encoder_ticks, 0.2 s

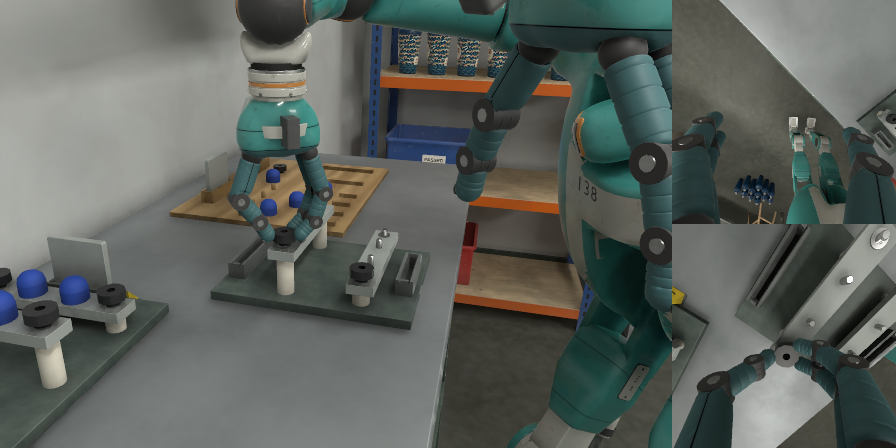R joints 107 50 -83 84 100 -84 -123, 541 -121 946, -1 0 -100, -100 0 1, 18, tips 0 -17 144, 12 18 146, -12 18 146. L joints 133 69 -106 92 -61 84 -47, 508 231 1077, 0 0 -100, 0 -100 0, 126, tips 0 75 145, 12 -74 147, -12 -74 147. Torso joints 451. Base. Camera 736 435 1180, -40 -84 -36, -91 42 2
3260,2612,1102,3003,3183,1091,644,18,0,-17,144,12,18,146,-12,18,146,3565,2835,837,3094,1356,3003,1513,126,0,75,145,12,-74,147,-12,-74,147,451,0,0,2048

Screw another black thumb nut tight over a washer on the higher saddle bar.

3273,2613,1082,3005,3192,1103,979,3,0,1,137,12,3,141,-12,4,141,3564,2835,836,3093,1356,3003,1512,126,0,75,145,12,-74,147,-12,-74,147,451,0,0,2048
